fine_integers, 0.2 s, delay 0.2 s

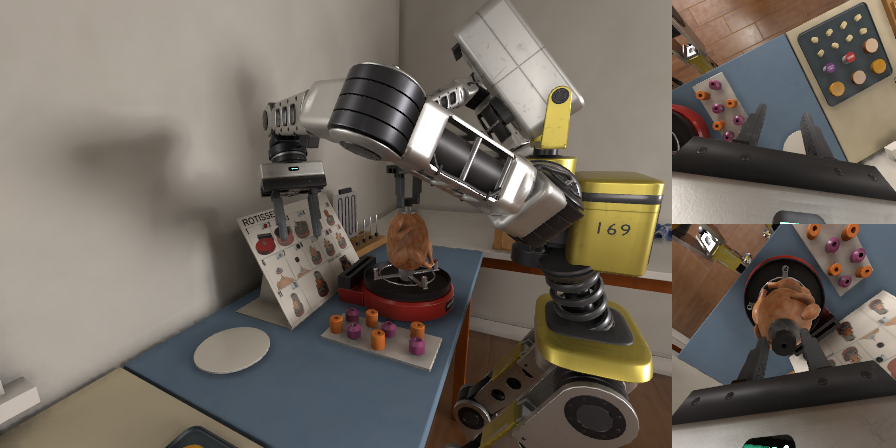R 327 -33 287, 0 0 -100, 47 88 0, 44. L 394 344 289, -32 25 -91, 62 78 0, 48. Base. Camera 63 768 435, 51 -83 -24, -86 -51 -3
32749,-3282,28661,-7612,-30472,28,4387,39393,34412,28930,-8989,-25865,-1894,4797,0,0,0

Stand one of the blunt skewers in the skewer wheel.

33212,-4097,31221,-6732,-30593,-1,4384,39376,34415,28893,-8989,-25864,-1893,4796,13,2,-1
